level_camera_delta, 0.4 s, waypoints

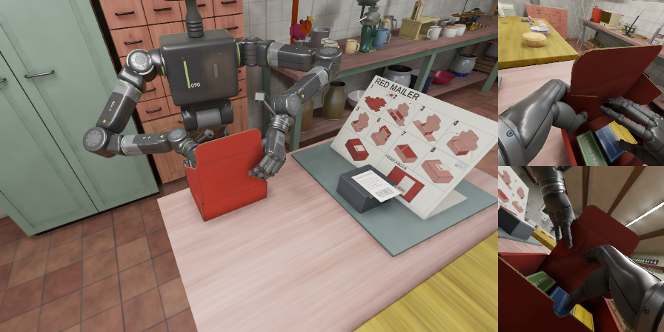R -95 519 593, 53 66 -54, 46 -75 -47, 96, tips 16 -10 122, 21 106 124, 4 106 125, -12 106 122, -28 104 102. L -10 474 575, -66 72 -20, -29 0 96, 6, tips 13 -38 123, 20 -60 124, 4 -58 124, -12 -63 121, -28 -58 110. Base. Camera 1430, -3 62 78, 100 4 0

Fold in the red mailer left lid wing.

R497509501500502500493t499508502i500488502m500493500r500493500l500494503 L504501510500501500494t500499500i500502499m500502499r500500500l500500500 B500500500
